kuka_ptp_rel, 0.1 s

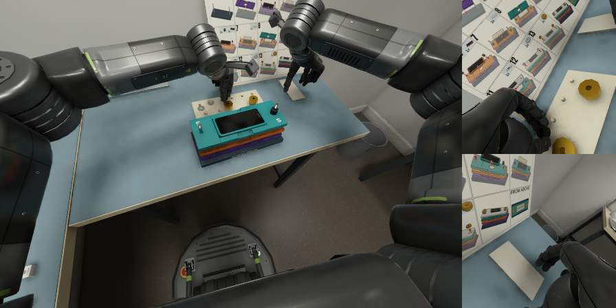R joints 113 46 -97 90 62 -104 109, 597 -348 55, 0 0 -100, 34 -94 0, 65, tips 15 7 124, 23 87 125, 6 87 125, -10 40 66, -22 39 60. L joints 107 5 -95 74 -113 61 -129, 619 -103 21, 0 0 -100, -90 44 0, 13, tips 15 -32 125, 24 -59 126, 6 -59 126, -10 -41 58, -22 -41 53. Torso joints 144. Base. Camera 180 -18 400, 47 -13 -87, -20 -98 4

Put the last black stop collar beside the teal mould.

R: PTP_REL {A1 -0.83, A2 -1.87, A3 -0.08, A4 -4.14, A5 -0.43, A6 -0.38, A7 1.33}
R: GRIP(64.7)
L: GRIP(0.0)
